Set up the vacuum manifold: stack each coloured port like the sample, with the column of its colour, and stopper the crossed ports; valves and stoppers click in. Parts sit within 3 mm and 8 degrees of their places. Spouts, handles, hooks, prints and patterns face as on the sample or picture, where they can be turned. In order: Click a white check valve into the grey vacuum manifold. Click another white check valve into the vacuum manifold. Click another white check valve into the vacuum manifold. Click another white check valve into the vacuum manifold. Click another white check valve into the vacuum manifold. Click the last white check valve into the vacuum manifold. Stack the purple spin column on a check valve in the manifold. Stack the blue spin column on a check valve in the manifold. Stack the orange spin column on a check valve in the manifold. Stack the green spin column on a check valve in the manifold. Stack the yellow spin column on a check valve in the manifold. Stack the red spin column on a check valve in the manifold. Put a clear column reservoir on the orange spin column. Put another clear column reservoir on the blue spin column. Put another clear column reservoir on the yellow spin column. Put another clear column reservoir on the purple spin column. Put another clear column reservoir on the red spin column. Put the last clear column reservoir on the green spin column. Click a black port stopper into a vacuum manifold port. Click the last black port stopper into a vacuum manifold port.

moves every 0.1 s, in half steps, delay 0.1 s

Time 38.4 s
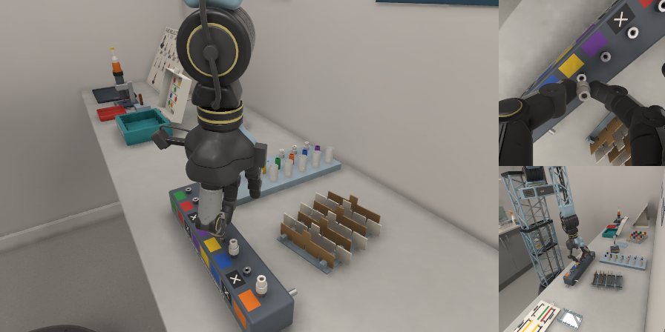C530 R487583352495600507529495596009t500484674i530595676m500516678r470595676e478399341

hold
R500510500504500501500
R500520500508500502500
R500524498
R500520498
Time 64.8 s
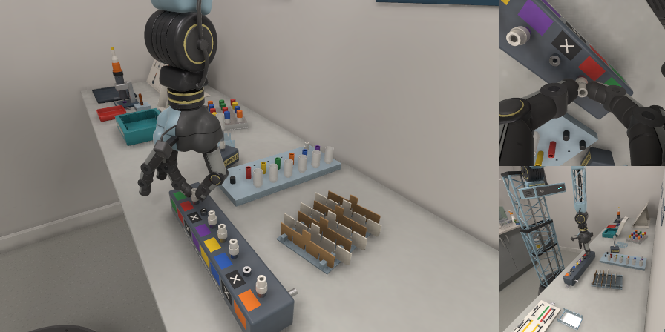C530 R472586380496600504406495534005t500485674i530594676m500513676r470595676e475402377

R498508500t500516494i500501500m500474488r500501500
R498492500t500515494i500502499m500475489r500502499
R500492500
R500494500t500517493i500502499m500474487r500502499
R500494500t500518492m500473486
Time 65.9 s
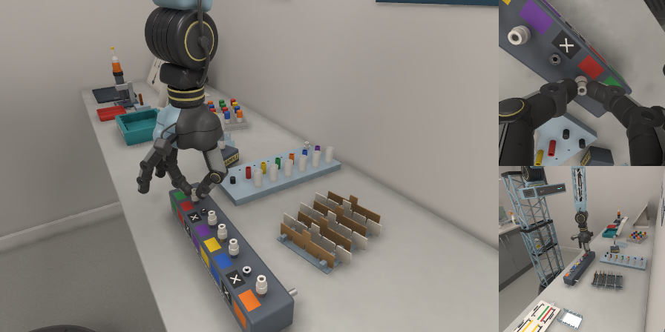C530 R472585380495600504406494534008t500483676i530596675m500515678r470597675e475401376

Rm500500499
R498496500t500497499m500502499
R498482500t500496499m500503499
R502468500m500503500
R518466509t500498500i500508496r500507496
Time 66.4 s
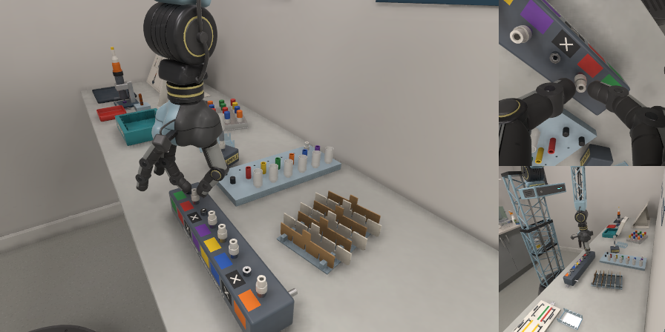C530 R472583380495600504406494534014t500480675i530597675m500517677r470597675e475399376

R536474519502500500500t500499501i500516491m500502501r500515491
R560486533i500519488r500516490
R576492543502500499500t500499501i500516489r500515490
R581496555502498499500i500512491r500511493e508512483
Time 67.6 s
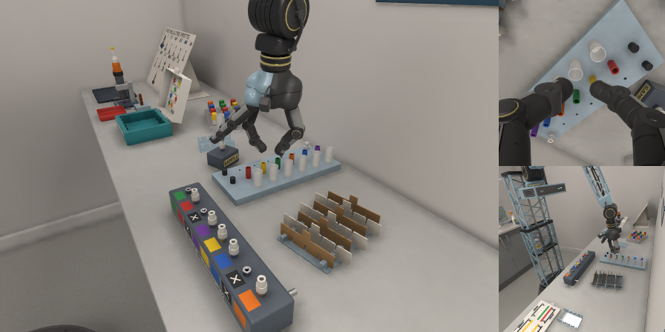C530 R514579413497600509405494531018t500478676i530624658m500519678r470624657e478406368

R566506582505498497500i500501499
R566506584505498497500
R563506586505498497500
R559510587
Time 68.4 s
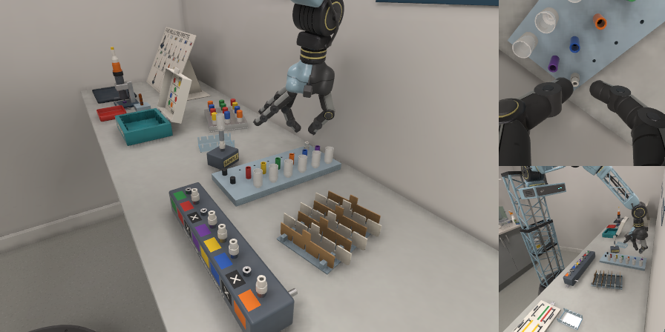C530 R538582448499599514404495529018t500478676i530623659m500519678r470624657e479431382

R513520530
R505512514
R501504502502500499500
R500500500
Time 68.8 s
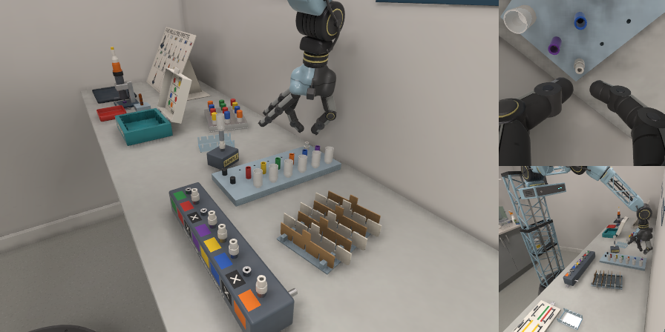C530 R541585454500599514404496529018t500478676i530623659m500519678r470624657e477439387

hold
hold
hold
R500518498
R502536500
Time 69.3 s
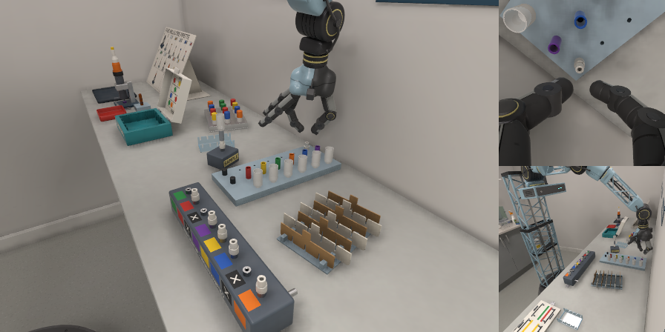C530 R541585454500599515404496529018t500478676i530623659m500519678r470624657e477439387

R500546500
R501542502
R500534500
R498526500
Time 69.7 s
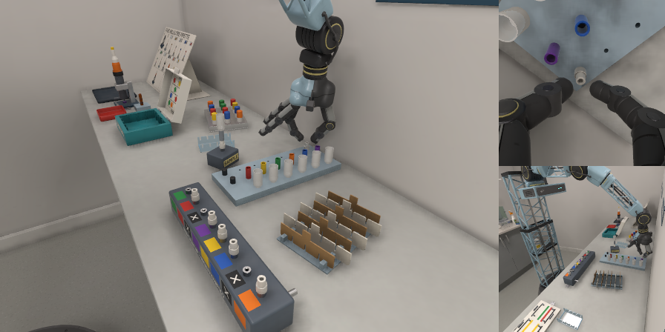C530 R541593454500599515404495529018t500478676i530623659m500519678r470624657e476448388

R500512498
hold
hold
hold
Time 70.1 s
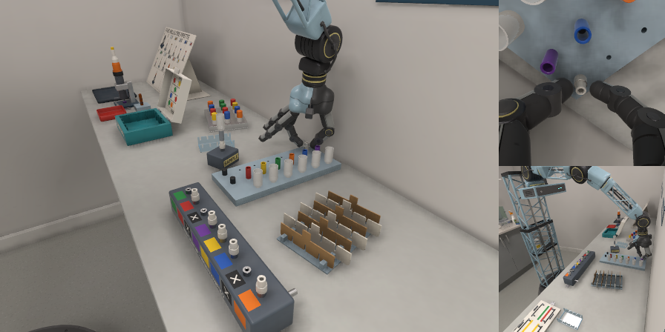C530 R541597454500599515404496529018t500478676i530623659m500519678r470624657e475451388

R502500500t500502500i500502498m500499500
R502502500t500505500m500495500
hold
Rt500505500m500495500
Rt500502499m500498499
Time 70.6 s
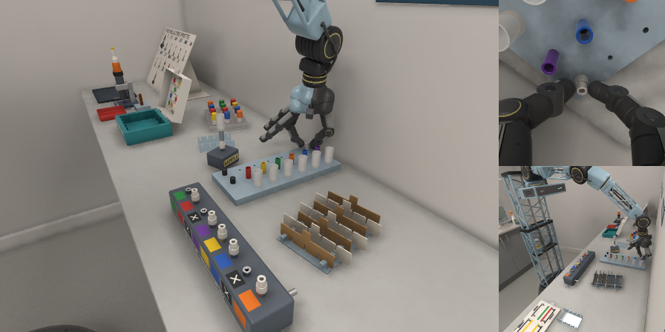C530 R541597454500599515404496529012t500481676i530622660m500516678r470624657e475452388

R500498500t500504498i500501499m500493497r500497503
R500486500i500498501r500493506
R499472498t500505498i500497502m500492497r500493506
R496458491t500505498i500497502m500492497
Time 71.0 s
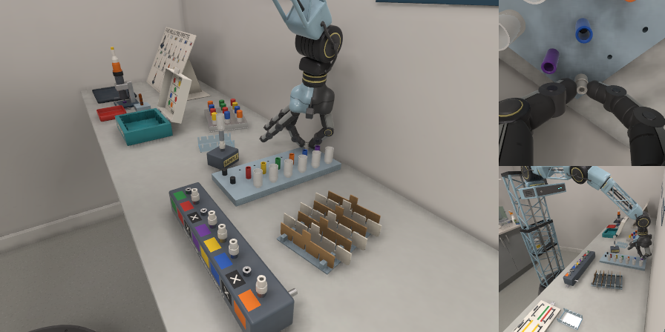C530 R541596454500599515404496529008t500483675i530620661m500514677r470622659e475451388

R488452481t500506498i500499501m500491497r500494505
R479444462500498502500t500507498i500501500m500490497r500493505
R466442444i500501499m500489496r500495504
R452444428500498500500t500508497i500499501m500488495
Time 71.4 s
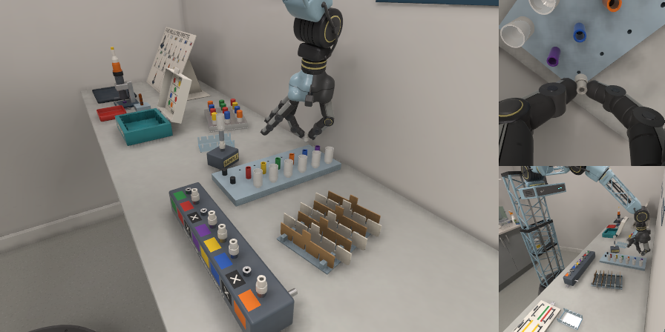C530 R539587450500599515404496528007t500483675i530614666m500514677r470614666e478437384

R440452419500496500500t500509497i500496503m500486495r500497502e504394451
R432460417500496502500t500510496i500495503m500485494r500499500e498404456
R427468418499496504500i500498501m500484493
R425474418t500511496i500498501m500483493r500497502
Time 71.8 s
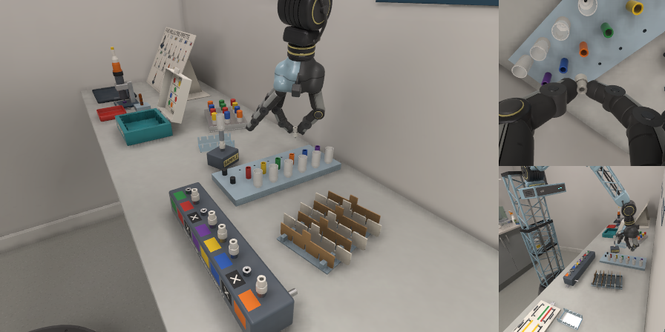C530 R528577434501599515403497526006t500484675i530610669m500513678r470610669e479415375

R421480421500496502500t500512495i500495503m500482492r500493505
R418484422500496502500t500513495i500493504m500481491r500492505
R413488427500496502500i500493504r500496503
R413492427500496502500i500494503
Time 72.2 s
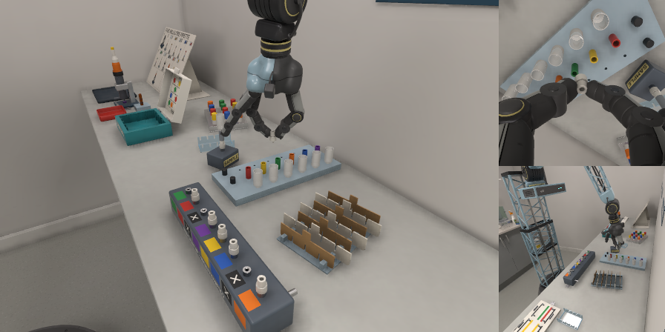C530 R511572418500599515403496523005t500484675i530605671m500513677r470605672e477401367

R410498430500496502500t500512495i500495503r500499500
R407502434500496502500i500495502r500503498
R406506438500496502500
R403512441498496501500r500499500
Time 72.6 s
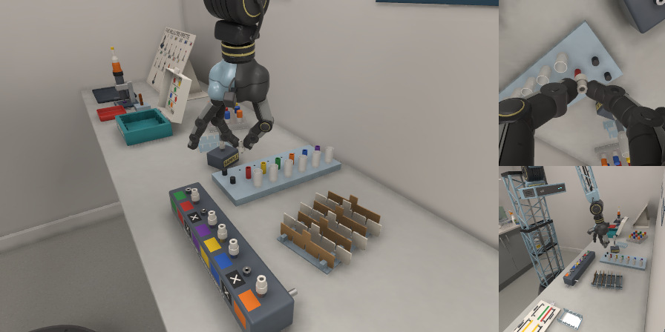C530 R493571403499599515402496521005t500484675i530599675m500513677r470604673e475392364

R404516446498496501500i500497501r500499501
R414522456
R428526466r500498501
R451528480r500502499e504526526
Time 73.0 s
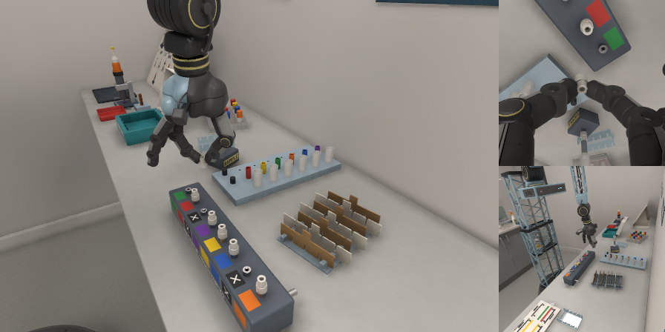C530 R474575392499599515402496519005t500484675i530595676m500513677r470606672e473391371

R471524491
R487516495
R497504497500498500500
R500500500
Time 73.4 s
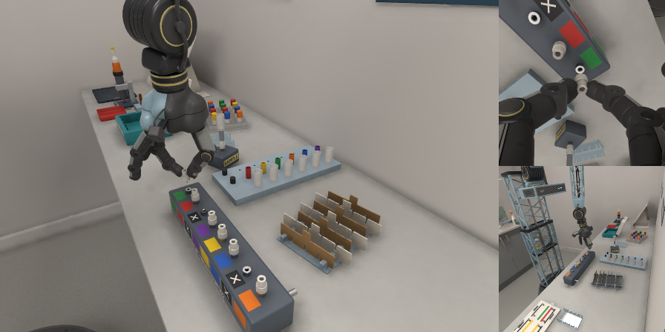C530 R466580389498599515402496519005t500484675i530595676m500513677r470605672e474396375

hold
hold
R503508503497500503500
R505516505494500507500
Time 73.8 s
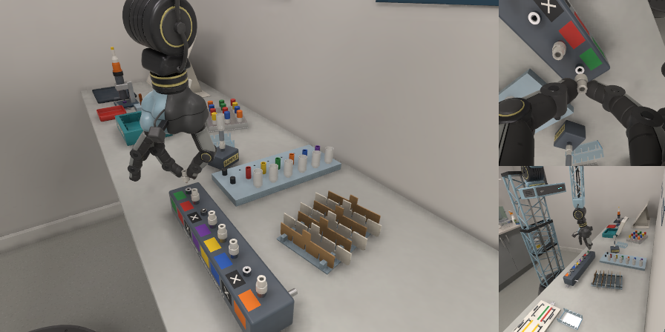C530 R466580389498599514402496518005t500484675i530595676m500513677r470606672e474396375

R503518505
R501516502
R498514500
R500512498
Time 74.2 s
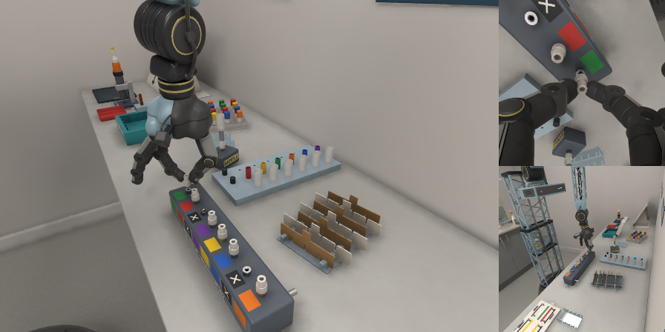C530 R467583390495599512402493518005t500484675i530595676m500513677r470606672e475399375

R500508498
R500504500
hold
hold
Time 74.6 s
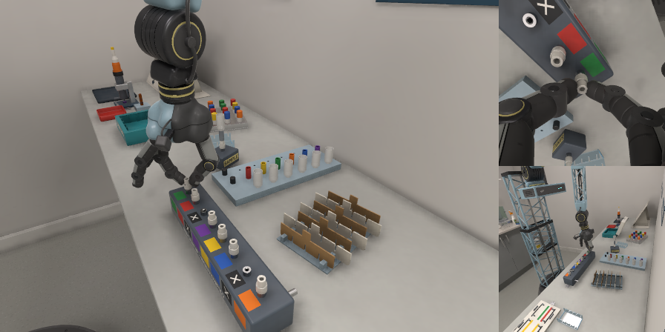C530 R467585390495599512402493518005t500484675i530595676m500513677r470606672e475401376

R500510500t500514494m500478489
R500518500t500515493m500476488
R498522500
R496526499t500517492m500473486
